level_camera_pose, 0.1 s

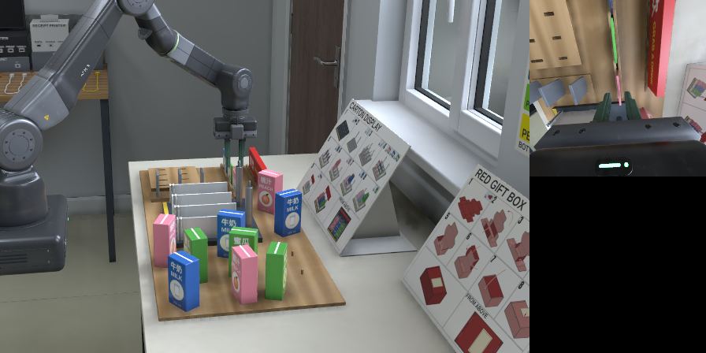R -67 668 1892, 0 100 0, 98 1 19, 24. Base. Camera 1575, 1 35 94, 100 -2 0
R483667723500600500598501519024 B500500500

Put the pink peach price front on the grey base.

R484668723500600500598500520024
